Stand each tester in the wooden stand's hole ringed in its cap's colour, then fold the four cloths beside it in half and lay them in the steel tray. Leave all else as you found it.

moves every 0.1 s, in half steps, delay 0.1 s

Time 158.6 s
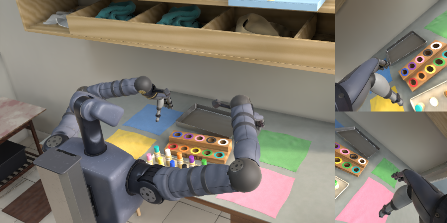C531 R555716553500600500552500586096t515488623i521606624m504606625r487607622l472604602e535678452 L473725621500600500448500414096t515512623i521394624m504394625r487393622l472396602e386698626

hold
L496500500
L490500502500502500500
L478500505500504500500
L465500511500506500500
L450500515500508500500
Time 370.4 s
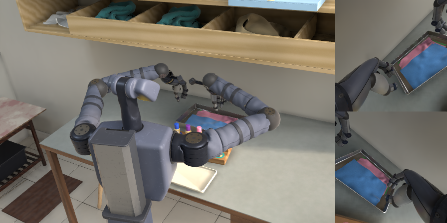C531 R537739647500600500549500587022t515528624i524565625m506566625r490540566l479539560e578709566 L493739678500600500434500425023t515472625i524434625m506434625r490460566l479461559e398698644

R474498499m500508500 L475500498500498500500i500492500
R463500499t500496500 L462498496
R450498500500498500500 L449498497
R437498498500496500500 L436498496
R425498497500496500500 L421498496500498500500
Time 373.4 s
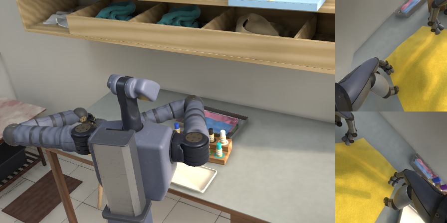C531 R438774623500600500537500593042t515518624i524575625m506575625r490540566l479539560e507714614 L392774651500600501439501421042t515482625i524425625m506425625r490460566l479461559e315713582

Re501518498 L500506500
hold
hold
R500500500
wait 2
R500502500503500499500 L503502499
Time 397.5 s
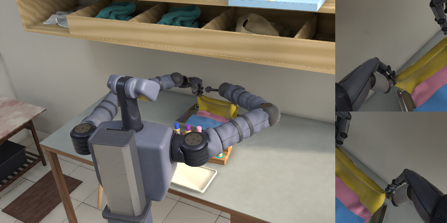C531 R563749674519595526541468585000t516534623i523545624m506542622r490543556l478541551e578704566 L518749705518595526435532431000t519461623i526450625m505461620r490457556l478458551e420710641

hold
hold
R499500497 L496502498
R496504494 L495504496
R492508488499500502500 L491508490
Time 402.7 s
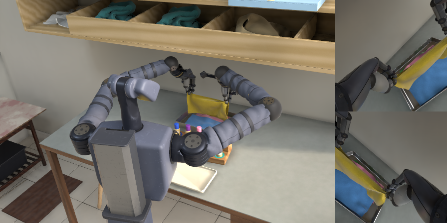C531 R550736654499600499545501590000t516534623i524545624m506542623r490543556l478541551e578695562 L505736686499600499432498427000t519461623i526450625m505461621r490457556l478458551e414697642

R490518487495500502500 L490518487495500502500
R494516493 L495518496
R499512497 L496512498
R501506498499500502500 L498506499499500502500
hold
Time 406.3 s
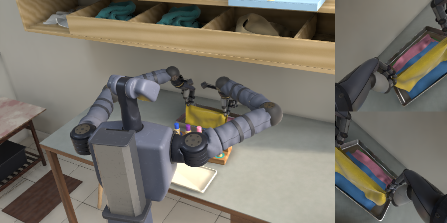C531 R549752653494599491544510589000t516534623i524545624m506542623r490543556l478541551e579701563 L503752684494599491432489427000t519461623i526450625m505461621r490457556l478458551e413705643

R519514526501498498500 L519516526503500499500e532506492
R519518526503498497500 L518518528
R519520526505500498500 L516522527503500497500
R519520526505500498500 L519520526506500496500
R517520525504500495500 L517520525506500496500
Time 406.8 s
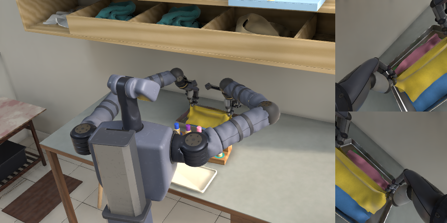C531 R554757660495600494544508589000t516534623i524545624m506542623r490543556l478541551e578702566 L509757692496600493432492427000t519461623i526449625m505461621r490457556l478458551e422708640

R516520523504500495500 L515522524505500498500
R516524523506500496500 L516524523505500498500
R517526521 L514524522504500495500
R516524518503500497500 L513524519504500495500
R511520516504500495500 L512520516505500498500
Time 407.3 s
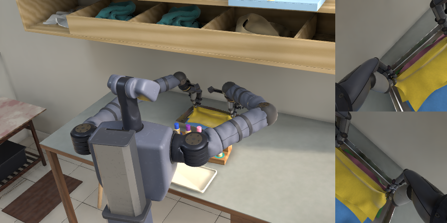C531 R559764667498600497544503590000t516534623i524545624m506542623r490543556l478541551e576705570 L513764698499600497432497427000t519461623i526449625m505461621r490457556l478458551e430713637

R508516512 L508516512
R506510507503500499500 L505510509503500499500
R503504503 L504506506
R502502501 L501504503501500498500
hold
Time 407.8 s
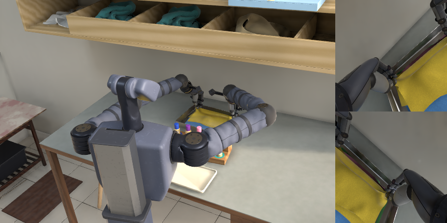C531 R561767670500600500544500590000t516534623i524545624m506542623r490543556l478541551e576707571 L516767701500600500432499427000t519461623i526450625m505461621r490457556l478458551e436716634

hold
hold
L499498502
L499496502
L501494503503500499500
L504492506
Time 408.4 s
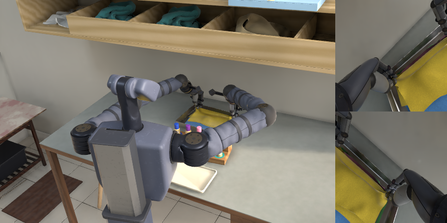C531 R561767670500600500544500590000t516534623i524545624m506542623r490543556l478541551e576707571 L516767701500600500432500427000t519461623i526449625m505461621r490457556l478458551e436716634

L504488506503500497500
L506486505503500497500
L504488506503500497500
L504490506503500497500
L502494505503500499500
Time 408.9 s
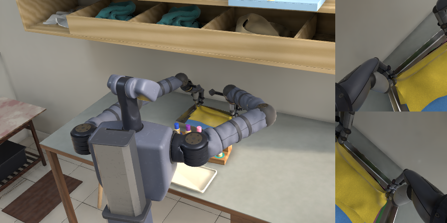C531 R561767670500600500544500590000t516534623i524545624m506542623r490543556l478541551e576707571 L517764703502600503432504427000t519461623i526450625m505461621r490457556l478458551e437715634

L501496503
hold
hold
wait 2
L498502499
L496506498499500502500
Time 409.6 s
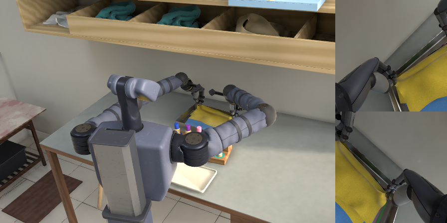C531 R561767670500600500544500590000t516534623i524545624m506542623r490543556l478541551e576707571 L517763703503600504432505427000t519461623i526450625m505461621r490457556l478458551e437715633

L497510497
L498512495497500503500
L494514493495500502500
L494516493495500502500
L494516493496500505500
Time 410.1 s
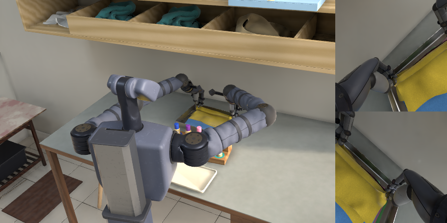C531 R561767670500600500544500590000t516534623i524545624m506542623r490543556l478541551e576707571 L517766702501600501432502427000t519461623i526450625m505461621r490457556l478458551e437716633

L495516491496500505500
L495514491494500504500
L494510493494500504500
L495508491494500504500
L495508491494500504500
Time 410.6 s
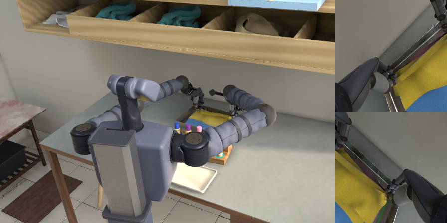C531 R561767670500600500544500590000t516534623i524545624m506542623r490543556l478541551e576707571 L515770700498600496432496427000t519461623i526450625m505461621r490457556l478458551e439717632

L497506492496500505500
L496504494497500503500
L497504497497500503500
L497504497
hold
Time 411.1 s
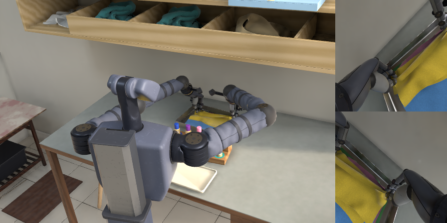C531 R561767670500600500544500590000t516534623i524545624m506542623r490543556l478541551e576707571 L514772698495600492432490427000t519461623i526449625m505461621r490457556l478458551e441718631

hold
hold
R498496499 L500496500
R499490497 L500488500503500499500
R498482495 L497476501503500497500
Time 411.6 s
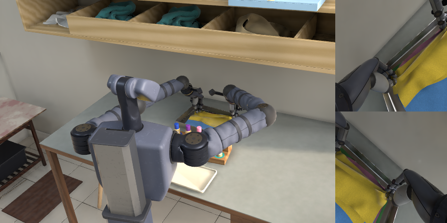C531 R561767670500600500544500590000t516534623i524545624m506542623r490543556l478541551e576707571 L514772698494599491432490427000t519461623i526449625m505461621r490457556l478458551e441718631

R494476493 L496466500504500495500
R492470492 L495458498506500496500e459474523
R492464488 L494450495506500496500
R489458484 L491446491506502496500
R488454482 L490444489506500496500
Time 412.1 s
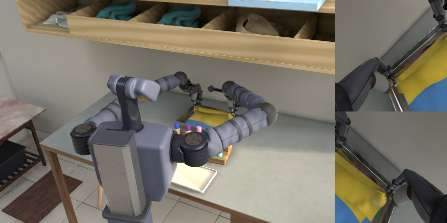C531 R559760668500600500544500590000t516534623i524545624m506542623r490543556l478541551e576705569 L513762697497600497432496427000t519461623i526449625m505461621r490457556l478458551e431712637

R485454480e504478486 L486448487503500497500
R485456480e504478486 L486450483
R486458478e504482486 L485454480
R485460476e502480486 L483458479500500500500
R481462474e503482484 L480462476
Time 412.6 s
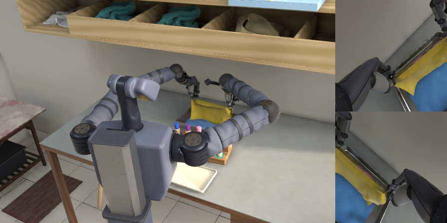C531 R555748662500600500544500590000t516534623i524545624m506542623r490543556l478541551e578700566 L510748693500600500432499427000t519461623i526449625m505461621r490457556l478458551e421704640

R478466471 L478466471
R475474467497500501500 L475474467497500501500
R475484463497500503500 L472484464497500503500
R474494464497500503500 L474494464497500503500
R477502468497500503500 L477502468495500502500
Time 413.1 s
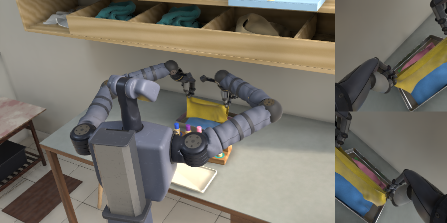C531 R549740654499600499544501590000t516534623i524545624m506542623r490543556l478541551e579696561 L504740685499600499432499427000t519461623i526449625m505461621r490457556l478458551e411700642

R483510475495500502500 L480510476495500502500e479494504
R488514482 L486514483497500503500
R492514488497500501500 L491512490
R496510494 L495510496
hold
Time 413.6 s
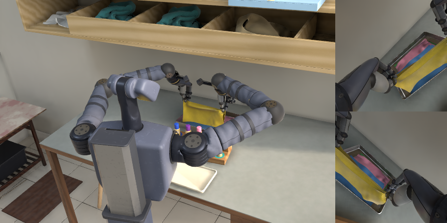C531 R545742647498600496544505589000t516534623i524545624m506542623r490543556l478541551e580697559 L499742678497600496432495427000t519461623i526449625m505461621r490457556l478458551e406699643

hold
hold
R501502498 L498504499
R501506498499500502500 L498508499499500502500
R498514499 L498514499
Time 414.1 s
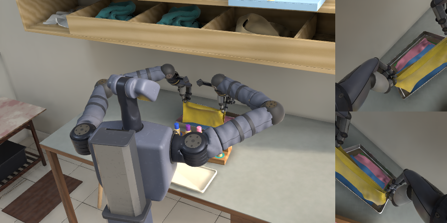C531 R544743647497600496545505589000t516534623i524545624m506542623r490543556l478541551e580697559 L499743678497600496432495427000t519461623i526449625m505461621r490457556l478458551e405699643

R500522500 L500520500497500501500
R502528501497498501500 L501526503
R503530503 L502530505497500501500
R508528512497500503500 L508528512497500503500
R515524520 L513524519
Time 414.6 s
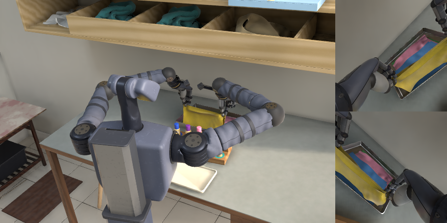C531 R545749647496600494544507590000t516534623i524545624m506542623r490543556l478541551e580700559 L499749678496600494432493427000t519461623i526449625m505461621r490457556l478458551e406703644

R518520523497500503500 L516520523497502503500
R516520523 L516520523
R517520521497500501500 L516520523499500502500
R515522520e494500513 L514522522499500502500
R515524520499500502500 L513524521
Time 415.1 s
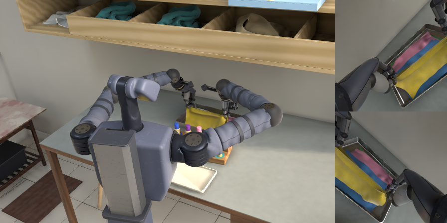C531 R549755653494599491544511589000t516534623i524545624m506543623r490543556l478541551e579702563 L504755684494599491432489428000t519461623i526449625m505461621r490457556l478458551e414707643

R515524520 L513526519
R513526519 L513528519500500500500
R513524519500500500500 L513530519
R515524520 L515534520
R515522520 L514536522
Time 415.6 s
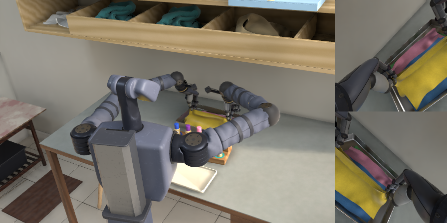C531 R553762659493599490544512589000t516534623i524545624m506543623r490543556l478541551e578704567 L508763690493599490432488428000t519461623i526449625m505461621r490457556l478458551e422712640

R516516523 L516534523
R518510523501500498500 L518528523
R517504521 L518518523503500499500
R514502517503500499500 L513508519
R510502513503500499500 L508504512
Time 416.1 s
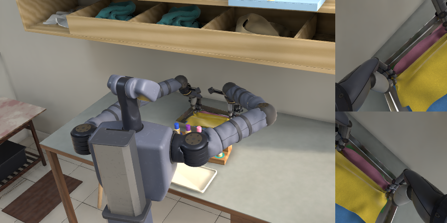C531 R557766665493599490544512589000t516534623i524545624m506543623r490543556l478541551e576706571 L512771696493599490432488428000t519461623i526449625m505461621r490457556l478458551e435717634

R506500507 L503502508
L500500504
hold
R500500500
hold
Rt503535484i493484492 L499500502t501468484m499509494
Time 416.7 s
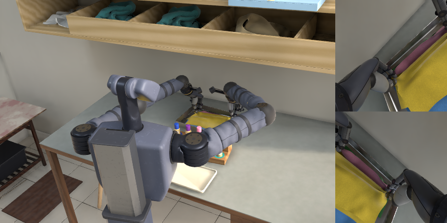C531 R559767667494599491544510589000t516534623i524545624m506542623r490543556l478541551e575707572 L514772698494599491432489428000t519461623i526449625m505461621r490457556l478458551e442717631

Rt502527489i496492495m499495495r500500502l500499501 L499500502503500499500t500477490i495510495m500501498r500501502l500501501
Rt500509497i500506500m501510500r500499503l501499503 L502498501t497495498i498498499m501486503r500501503l501501503
R500500500t499496501i501515502m500520503r500498508l501498507 L499498502503500497500t496509501i499488500m501476504r500503508l501502507
R502500501t498492501i502516501m500520503r500499505l500499505 L502498501t495513502i499488500m501476505r500501505l500501505
Rt498490502i500514500m499516502 L501498503503500497500t495514502i499489500m501480503l500501503
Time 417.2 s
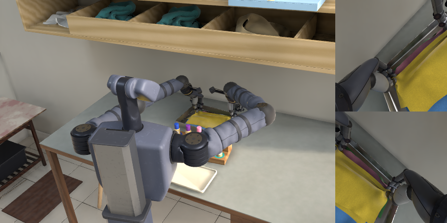C531 R559767667494599491544511589000t517538623i523553625m507552623r490541560l479540554e575707572 L514771698495600493432491427000t518460622i524444625m505450622r490458559l479460554e439717632

R499502502t499495500i500506499m500505500r500500502l500500502 L504496500503500497500t499506501i499496500m501494501r500500502l500500502
R501502503t500499500 L502498501503500497500t500501500m500500501
R501502503i500499500m500498500r500500502 L501498503503500497500i500501500m500503500r500500502
Rr500500502l501500501 L501498503503500497500r500500502l500500502
R499502502 L501496503503500497500t500499500
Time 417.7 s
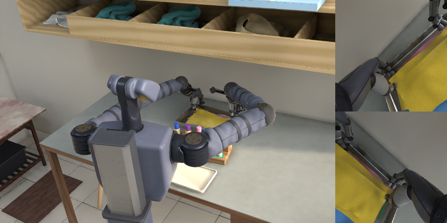C531 R559767667494599491544511589021t515529624i524565625m506565625r490541564l478539559e575707573 L514771699497600496432495427022t515472624i523435625m506435626r490459564l478461558e436718634

Rr500499501 L501498503
R500500500 L501498503503500499500
R500496500 L502496501
R500494500 L498492499501500498500
R498488499503500499500 L499488497501500498500
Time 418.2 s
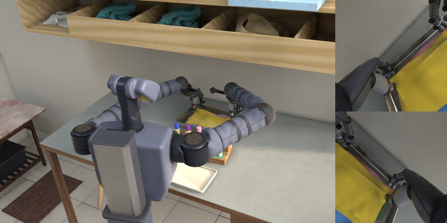C531 R559767668494599491544511589020t515529624i524565625m506564625r490540566l479539559e575707573 L515770700499600499432498427020t515471624i523435625m506435625r490459566l478461560e435718635

R499482497 L498482499e489484504
R499476497501500498500e501486498 L499476497503500499500
R499474497501500498500e500480496 L499472497
R496476498503500497500 L498476499501500498500
R498482499 L498482499501500498500
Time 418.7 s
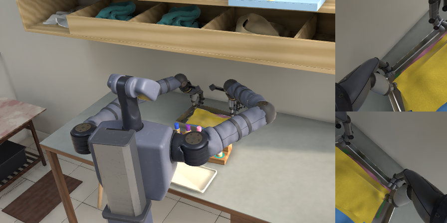C531 R559762667495600493544508589020t515529624i524565625m506564625r490540566l479539559e575704572 L515765700500600500432500427020t515471624i523435625m506435625r490459566l478461560e432713636

R500484500 L500484500
R500492500 L499492497
L500496500501500498500
hold
L500502500500500500500
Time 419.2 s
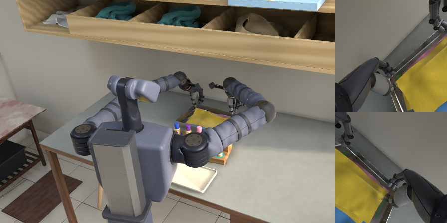C531 R559759667496600494544507589020t515529624i524565625m506564625r490540566l479539559e575703571 L515761699501600501432502427020t515471624i523435625m506435625r490459566l478461560e430712637

hold
L499500497
hold
L497498497
L495498491
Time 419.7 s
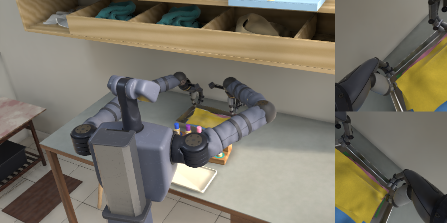C531 R559759667496600494544507589020t515529624i524565625m506564625r490540566l479539559e575703571 L514762699501600501432502427020t515471624i523435625m506435625r490459566l478461560e430712637

L493498486
L492496483
L489496480
L487496479
L488500477
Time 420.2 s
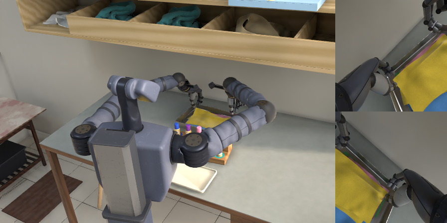C531 R559759667496600494544507589020t515529624i524565625m506564625r490540566l479539559e575703571 L513761695501600501432502427020t515471624i523435625m506435625r490459566l478461560e424711640

L490508478
L492516483
L494522489
L494524493
L497524497
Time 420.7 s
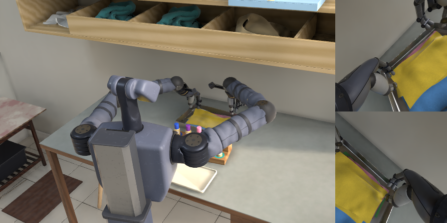C531 R559759667496600494544507589020t515529624i524565625m506564625r490540566l479539559e575703571 L510764690501600501432502427020t515471624i523435625m506435625r490459566l478461560e418712642

L501522498
L506518507
L511510516503500499500
L513506521
L513504521
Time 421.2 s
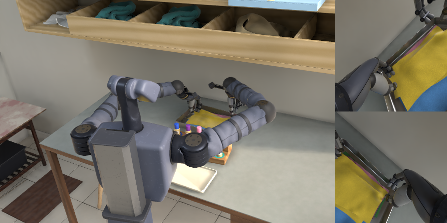C531 R559759667496600494544507589020t515529624i524565625m506564625r490540566l479539559e575703571 L511769692501600502432502427020t515471624i523435625m506435625r490459566l478461560e420715641

L514504522501500498500
L514504522
L513506521503500499500
L512506518
L511506516503500499500
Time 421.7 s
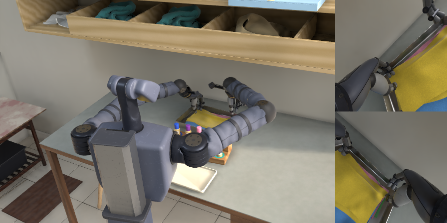C531 R559759667496600494544507589020t515529624i524565625m506564625r490540566l479539559e575703571 L515771698502600503432504427020t515471624i523435625m506435625r490459566l478461560e428718638

L508504512
L505502509
L502500505
L501500503
hold
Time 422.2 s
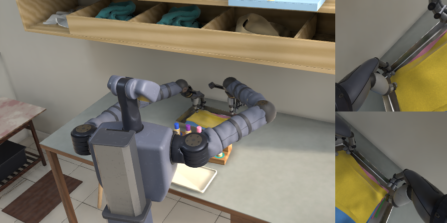C531 R559759667496600494544507589020t515529624i524565625m506564625r490540566l479539559e575703571 L517772701503600504432505427020t515471624i523435625m506435625r490459566l478461560e433719636

L500500500
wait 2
R499496497 L500496500
R499494497 L500492500
R501492498 L500484500
R500490500 L498478499
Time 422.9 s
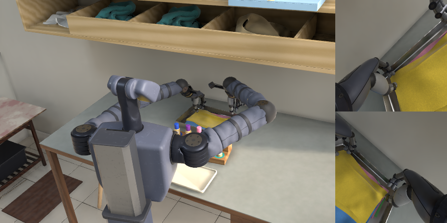C531 R559759667496600494544507589020t515529624i524565625m506564625r490540566l479539559e575703571 L517771701503600504432505427020t515471624i523435625m506435625r490459566l478461560e433719635

R501484498 L498470499
R499480497 L500464500e496474500
R499476497 L498458499
R502472496 L495452498
R502468496 L491452496
